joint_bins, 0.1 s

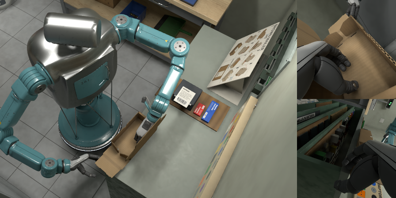R joints 6 54 -11 109 115 -42 -138, 487 -243 835, 82 32 -47, -31 95 9, 40, tips 15 19 124, 21 74 125, 4 75 125. L joints 101 30 -105 97 98 -39 -12, 501 24 867, -3 -1 -100, -27 96 0, 37, tips 15 -21 124, 21 -74 125, 4 -72 125. Torso joints 240. Base. Camera 829 -365 2209, -30 36 -88, 67 74 8

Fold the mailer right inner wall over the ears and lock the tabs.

131 132 128 130 136 126 132 107 128 128 128 128 128 128 128 128 128 128 128 128 128 128 128 128 103 128 128 128 128 128 129 128 128 128 128 128 128 128
